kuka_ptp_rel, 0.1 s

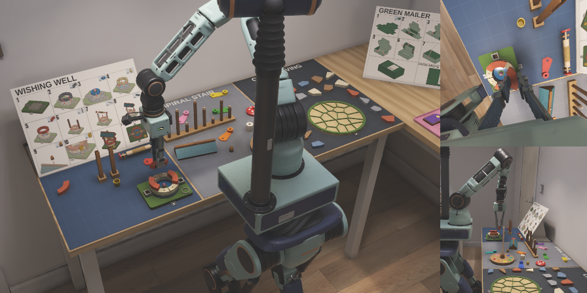R joints 11 41 69 126 -53 51 3, 303 265 907, 1 -1 -100, 100 -2 1, 19. Torso joints 356. Base. Camera -897 710 1957, 69 -38 -62, -49 -87 0

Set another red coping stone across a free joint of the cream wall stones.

PTP_REL {A1 -0.88, A2 0.25, A3 -0.90, A4 0.20, A5 -0.82, A6 -0.54, A7 0.74}
GRIP(0.0)
